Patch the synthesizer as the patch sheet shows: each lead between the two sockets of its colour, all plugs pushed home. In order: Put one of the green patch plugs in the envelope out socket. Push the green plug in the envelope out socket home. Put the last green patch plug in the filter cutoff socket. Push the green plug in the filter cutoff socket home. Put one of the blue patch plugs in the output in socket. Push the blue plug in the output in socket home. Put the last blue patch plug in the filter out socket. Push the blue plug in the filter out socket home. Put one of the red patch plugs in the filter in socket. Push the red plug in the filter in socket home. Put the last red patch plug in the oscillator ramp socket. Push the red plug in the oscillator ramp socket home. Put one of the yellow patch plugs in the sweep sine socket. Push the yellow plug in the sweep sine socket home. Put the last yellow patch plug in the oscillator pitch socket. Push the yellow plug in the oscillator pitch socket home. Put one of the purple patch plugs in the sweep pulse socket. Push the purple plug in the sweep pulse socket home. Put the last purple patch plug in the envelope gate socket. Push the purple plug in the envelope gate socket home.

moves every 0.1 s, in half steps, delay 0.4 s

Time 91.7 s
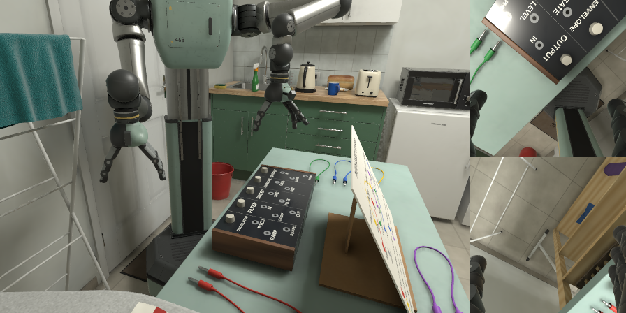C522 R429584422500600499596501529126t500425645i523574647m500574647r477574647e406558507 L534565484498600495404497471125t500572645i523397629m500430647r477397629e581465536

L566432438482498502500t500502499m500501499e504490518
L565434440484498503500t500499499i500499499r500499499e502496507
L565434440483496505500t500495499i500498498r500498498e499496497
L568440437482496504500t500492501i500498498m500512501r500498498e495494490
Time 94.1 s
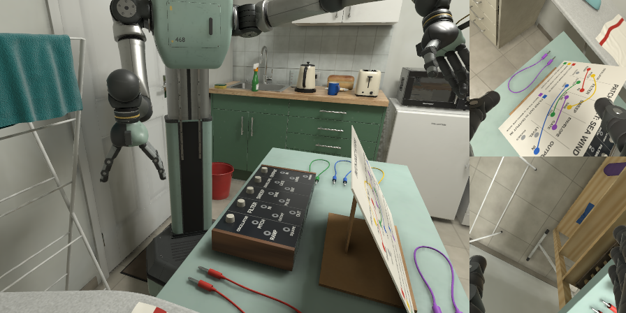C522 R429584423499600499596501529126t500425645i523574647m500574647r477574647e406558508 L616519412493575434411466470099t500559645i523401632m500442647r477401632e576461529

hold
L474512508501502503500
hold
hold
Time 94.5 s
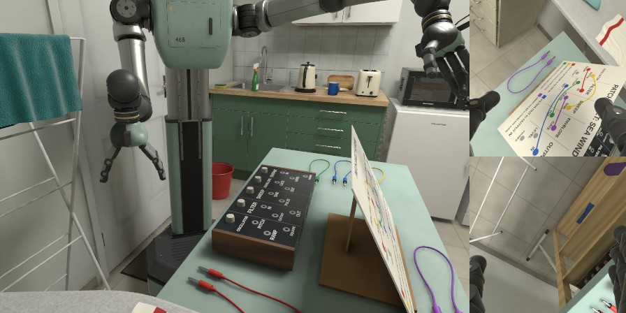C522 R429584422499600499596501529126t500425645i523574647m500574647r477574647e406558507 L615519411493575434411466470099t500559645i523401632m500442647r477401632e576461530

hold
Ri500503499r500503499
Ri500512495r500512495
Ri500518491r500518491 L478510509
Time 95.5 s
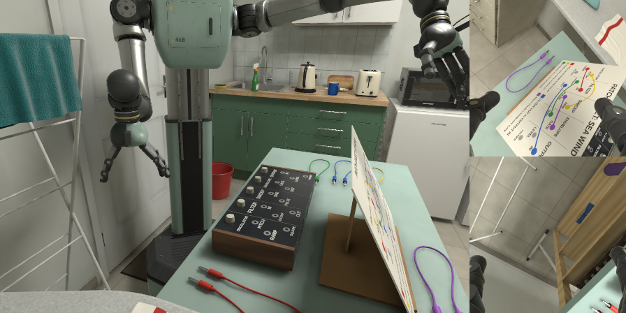C522 R429584423499600499596501529126t500425645i523590639m500574647r477590639e406558507 L614519412493575434411465470099t500559645i523401632m500442647r477401632e577461530

L467552571519462507500t500495500m500504500
L465560587523454508500t500491500m500508500
L469556584522454510500t500489500m500511500
L474554580521454512500m500512500
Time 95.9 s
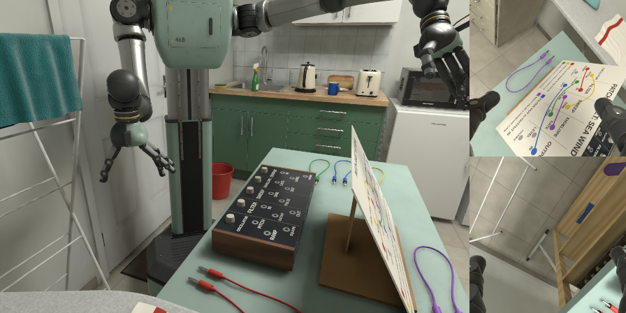C522 R429584423499600499596501529126t500424645i523602629m500574647r477602629e406558507 L614519412493575434411465470099t500559645i523401632m500442647r477401632e577461530

L473556577520454515500t500494500m500512500
L474554576519454517500t500495500m500512500
L476554581517452519500t500495500m500512500
L476554583514452520500t500493500m500512500
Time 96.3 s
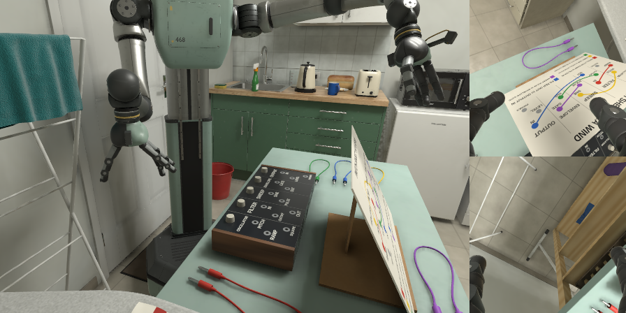C522 R429583423499600499596501529126t500424645i523603629m500574647r477603629e406558508 L609530427507583445427467440086t500552645i523398629m500449646r477398629e584462543

L476552581512454521500t500492500m500512500
L476554581509454522500t500491500m500512500
L475554578507452523500t500490500m500506500
L476556581506452525500t500489500m500505500
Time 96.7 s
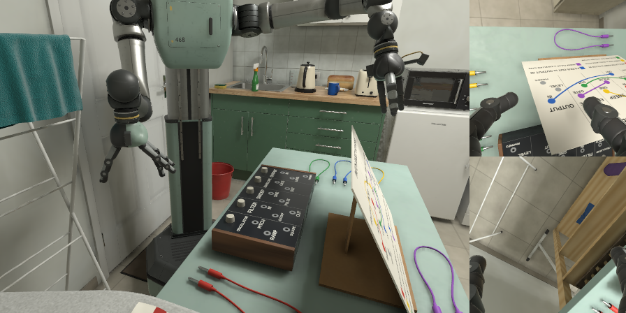C522 R429584422499600499596501529126t500424645i523603629m500574647r477603629e406558507 L605543444513591461457469415066t500546645i523397629m500463646r477397629e587466549

L477554579502454524500t500488500m500504500
L476554581500454523500t500488499
L476552581498452525500t500496499i500501501m500507499r500501501
L478554581494452523500t500498499i500501500m500501500r500501500
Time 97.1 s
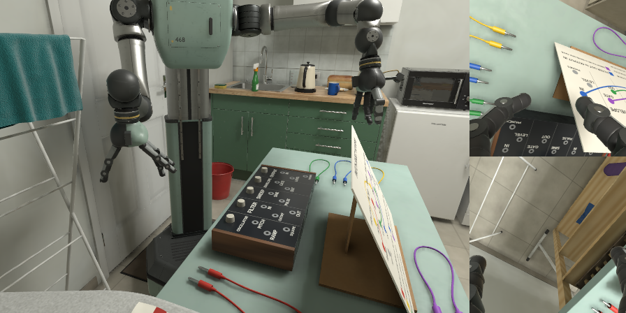C522 R429584423499600499596501529126t500424645i523603629m500574647r477603629e406558507 L601554461509595471495471404044t500537645i523397629m500476647r477397629e590472558

L477552579493452521500t500497500i500501500r500501500
L476546568498450518500t500496499m500503499
L479536550502448513500t500492498i500502502m500511496r500502502
L481528531510446508500t500499500i500499499m500499500r500499499
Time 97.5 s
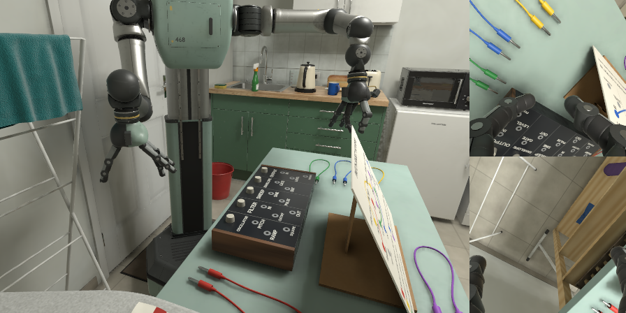C522 R429584423499600499596501529126t500424645i523603629m500574647r477603629e406558507 L596566478502596473534474410028t500526645i523397629m500480646r477397629e593478572

L483520519517444506500t500499501i500499500r500499500
L483516511519442507500i500498499r500498499
L485516512520442509500m500496501
L485516514519442511500
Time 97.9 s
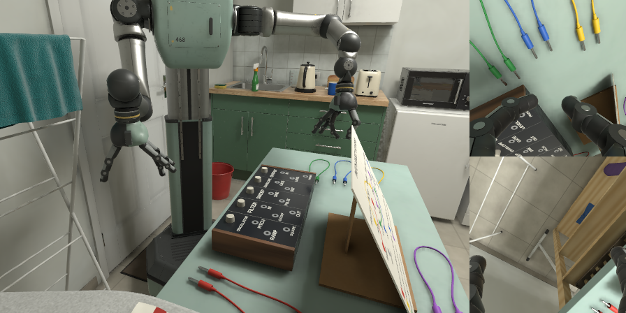C522 R429583423499600499596501529126t500424645i523603629m500574647r477603629e406558507 L592576492500595470568478430021t500523644i523399630m500484645r477399630e592482586

L487516514517444512500e498502438
L486516516514444513500
L487514514512442515500
L486516516511444517500
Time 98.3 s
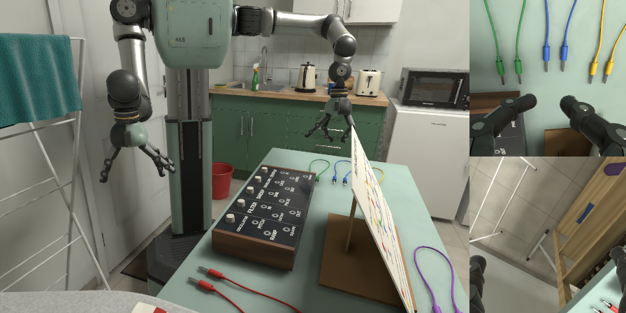C522 R429584422499600499596501529126t500424645i523603629m500574647r477603629e406558507 L590581495504599484593490464024t500522645i523397629m500481646r477397629e593482578

L487516514511446518500
L487518514508444520500
L486518516504444518500
L487516519502446520500
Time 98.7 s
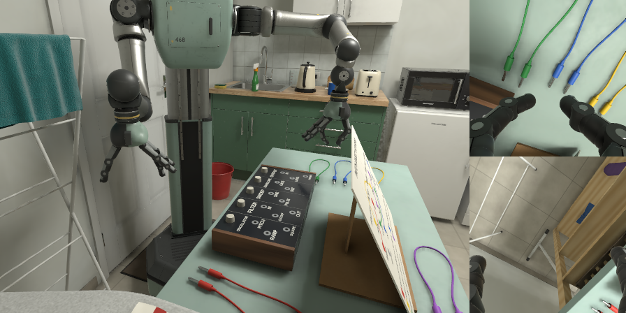C522 R429584423499600499596501529126t500424645i523603629m500574647r477603629e406558507 L587584498498600495600503506024t500522645i523397629m500480646r477397629e592483572

L487516519502446520500
L486518516500448519500
L486518516495448520500
L487518519493448519500
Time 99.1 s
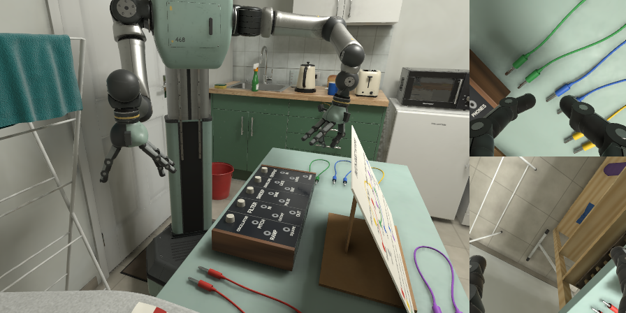C522 R429584423499600499596501529126t500424645i523603629m500574647r477603629e406558507 L585588501484599497588515546025t500522645i523397629m500480646r477397629e592485573

L487518519492450518500
L486516516494450517500
L489512513500452517500
L491506507506454519500
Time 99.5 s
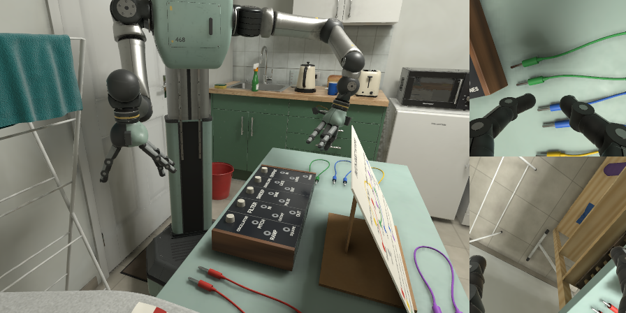C522 R429584423499600499596501529126t500424645i523603629m500574647r477603629e406558507 L583592504472595488559527576025t500522645i523397629m500480646r477397629e592486581

L493504502512454521500
L496504501513456524500
L495504502512458525500
L494504504510456527500
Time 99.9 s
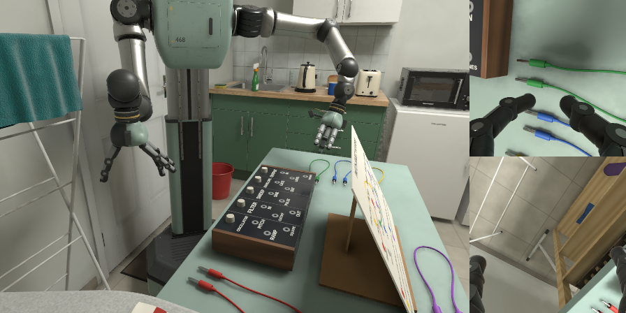C522 R429583423499600499596501529126t500424645i523603629m500574647r477603629e406558507 L581595507467591474523535591025t500522645i523397629m500480646r477397629e591485590

L494502504505454527500
L496504505503454528500
L496504505499454527500
L494506504496452528500
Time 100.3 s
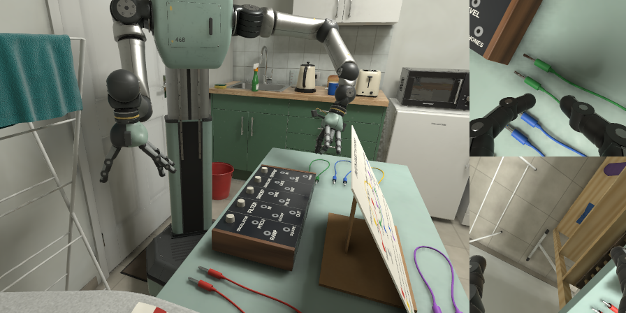C522 R429584422499600499596501529126t500424645i523603629m500574647r477603629e406558507 L580596507461587470486527595025t500522645i523397629m500480646r477397629e591486591

L494506504495452528500
L492504504491452526500
L492504506489450526500
L492506506485450524500
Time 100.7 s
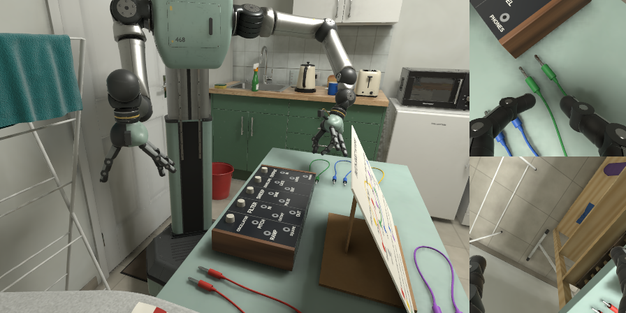C522 R429584423499600499596501529126t500424645i523603629m500574647r477603629e406558507 L580596507456579457449517584025t500522645i523397629m500480646r477397629e590485595

L492506506484452522500
L492502504489470513500
hold
hold
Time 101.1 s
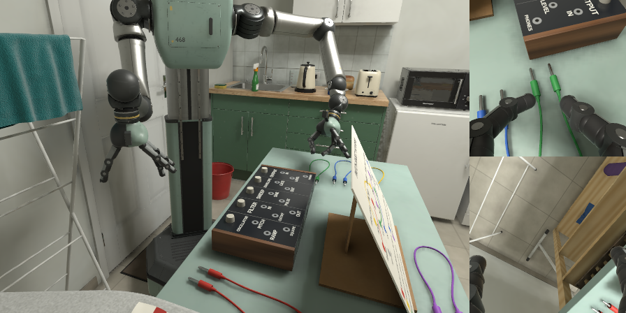C522 R429584423499600499596501529126t500424645i523603629m500574647r477603629e406558507 L579597506460567437420507559025t500522645i523397629m500480646r477397629e590484599

hold
hold
hold
L499500504
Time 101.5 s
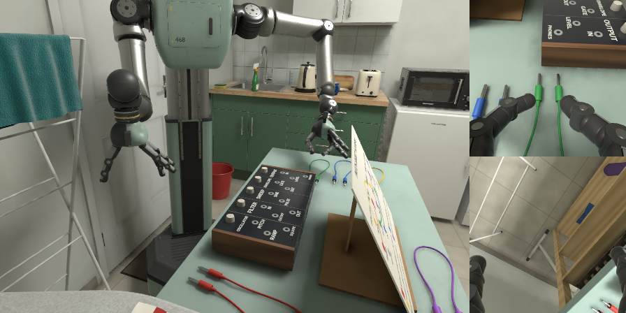C522 R429584423499600499596501529126t500424645i523603629m500574647r477603629e406558507 L579597507469557424408501539025t500522645i523397629m500480646r477397629e589485600

L501498503
L503496503
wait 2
L496504499
L495524479500498500500
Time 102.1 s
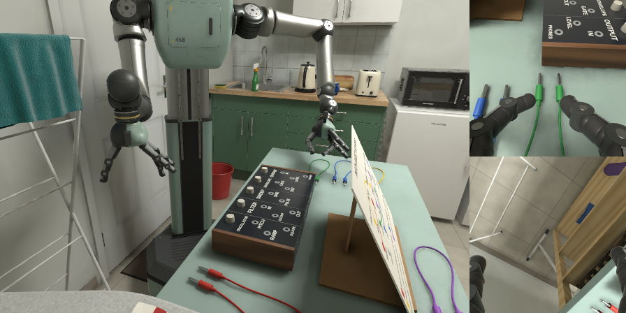C522 R429584423499600499596501529126t500424645i523603629m500574647r477603629e406558507 L579597507469557424408501539025t500522645i523397629m500480646r477397629e589485600

L493546459500496500500
L492556451500496500500
L492556455500496500500
L494550475
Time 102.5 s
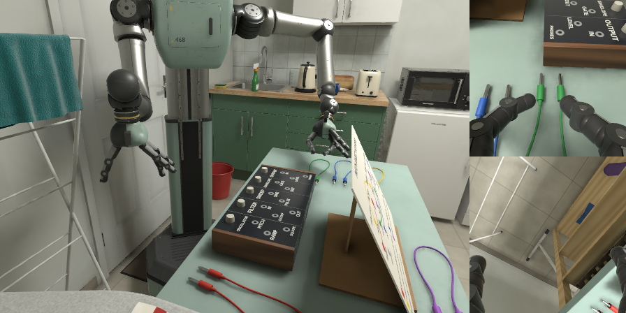C522 R429584423499600499596501529126t500424645i523603629m500574647r477603629e406558507 L580597507469557424408502539025t500522645i523397629m500480646r477397629e589485600

L494542492499498497500
L497534503
L497526503
L495522502r500501501
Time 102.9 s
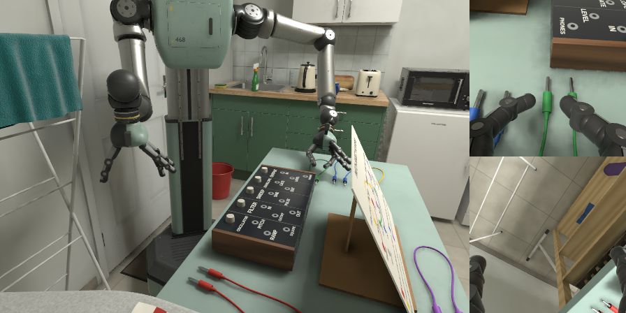C522 R429584422499600499596501529126t500424645i523603629m500574647r477603629e406558507 L579608497470557424407501537025t500522645i523397629m500480646r477397629e590496590

L494522504r500502502
L494518506
Lr500506505
Lr500508507
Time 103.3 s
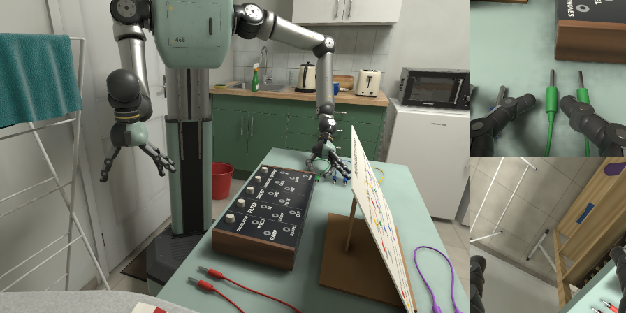C522 R429583423499600499596501529126t500424645i523603629m500574647r477603629e406558507 L579615495472557423407503536025t500522645i523397629m500480646r477395627e589503585

Lr500509508
Lr500509508
L492494510r500509508
L493466514503498510500r500509508
